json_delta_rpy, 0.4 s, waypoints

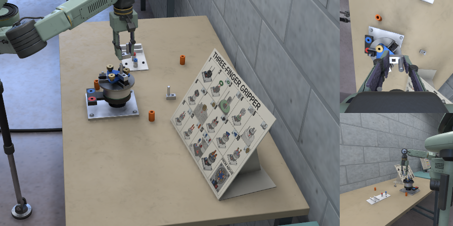R 663 -23 205, 1 0 -100, 88 47 1, 34. Base. Camera 923 -1683 1139, -5 81 -58, 100 8 3

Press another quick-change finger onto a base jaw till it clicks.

{"arm": {"position": {"x": -63.7, "y": -47.2, "z": -2.8}, "rotation": {"roll": 0.1, "pitch": 0.7, "yaw": -10.7}, "grip": 0.20}, "base": {"forward": -0.1, "left": 0.0, "turn_left": 0.0}}
